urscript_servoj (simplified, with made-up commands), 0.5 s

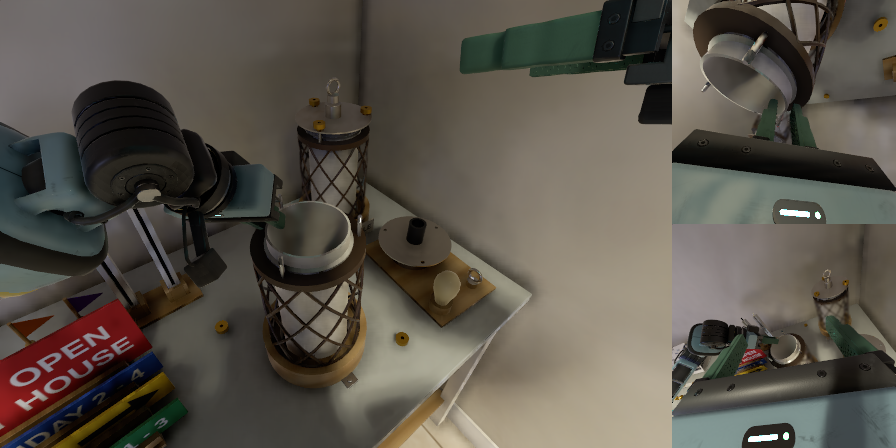R joints 47 142 2 142 -9 -1 -14, 408 -208 1289, 81 50 -30, 46 -86 -21, 110. L joints 104 25 -68 110 -116 82 60, 525 0 1073, 46 -39 -80, 41 89 -21, 20. Torso joints 437. Base. Head -12 41. Camera 179 -18 1357, 74 -16 -66, -21 -98 0
right: servoj([0.8178, 2.4741, 0.0327, 2.4846, -0.1569, -0.0183, -0.2435])
right: rq_move(0)
left: servoj([1.8174, 0.4280, -1.1827, 1.9153, -2.0279, 1.4259, 1.0469])
left: rq_move(210)
set_torso([0.437])
set_base([0.000, 0.000, 0.0000])
set_head([-0.2159, 0.7166])

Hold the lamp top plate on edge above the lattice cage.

right: servoj([0.7636, 2.2531, -0.1414, 2.4960, -0.3100, -0.2281, -0.3823])
right: rq_move(93)
left: servoj([1.8828, 0.4096, -1.1347, 1.8831, -1.9572, 1.4773, 1.0330])
